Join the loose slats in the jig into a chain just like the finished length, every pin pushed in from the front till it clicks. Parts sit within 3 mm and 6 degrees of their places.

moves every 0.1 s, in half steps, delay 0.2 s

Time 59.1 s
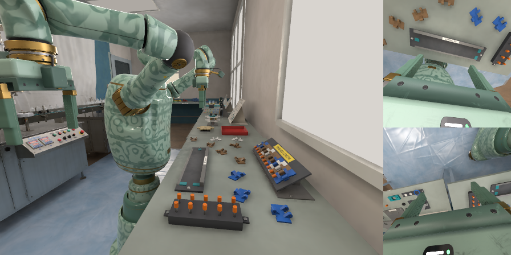C512 R430517334500600500514500599110e491472373 L513516458500600500488500401110e522465529

R498450500e493456507 L498452500e480444501
R502456500e495460507 L502458500e484450501
R504464499e499466506 L502466500e488456500
R502476502500500502500e503474504 L502476500e492464501
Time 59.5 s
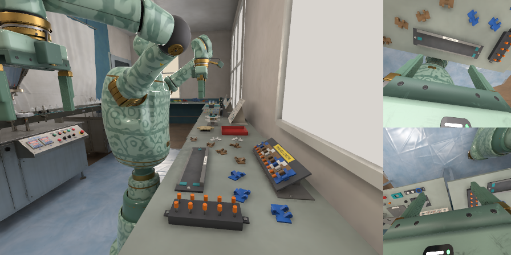C512 R429506334500600500514500599110e489463375 L512505458501600500488500401110e517453530

R500490502e502490502 L502492500500500502500e496480501
Le498494500
hold
hold
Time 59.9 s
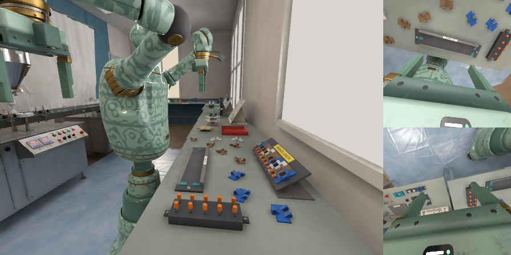C512 R430500334499600500514500599110e489458375 L513499458501600500488500401110e515446530

R498500500
hold
L498502500498498500500
L496504499495494505500
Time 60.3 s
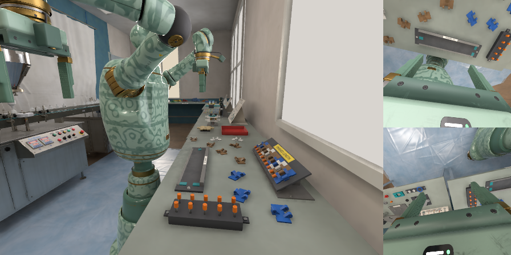C512 R430500334499600500514500599110e489458375 L513500458500600501488501401110e515446530

L491504497491490509500e506506513
L487504496488484516500e505504517
L485504492485476521500e508506525
L482504487480468527500e511510531
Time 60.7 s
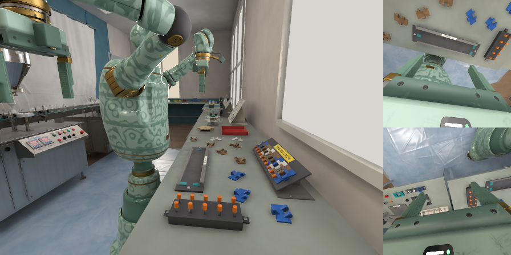C512 R430500334499600500514500599110e489458375 L512500458497600497492497400110e516447531

L479500483477462534500e514516536
L477494481476456542500e515520542
L476484477475448548500e514522548
L482474475475438557500e513524555
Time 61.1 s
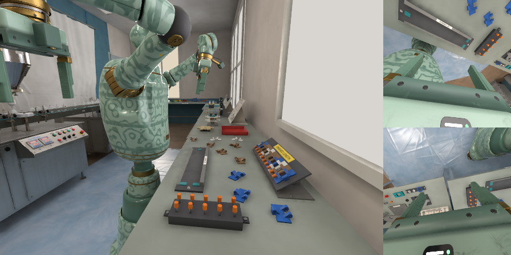C512 R430500334499600500514500599110e489458375 L508501455480596481515484402110e518449537

L489462471474432567500e511526559
L504450471476426579500e512534563
L520442475480420588500e510538563
L544438481481414598500e505540570
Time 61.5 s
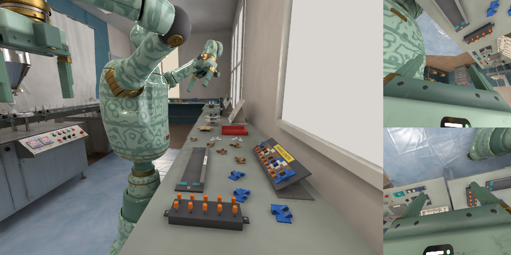C512 R430500334499600500514500599110e489458375 L505495449459578452561484422110e521454548

L571436489483410608500e501544573
L600444502484408618500e497546573
L625458523484408626500e492546574
L645482544483408632500
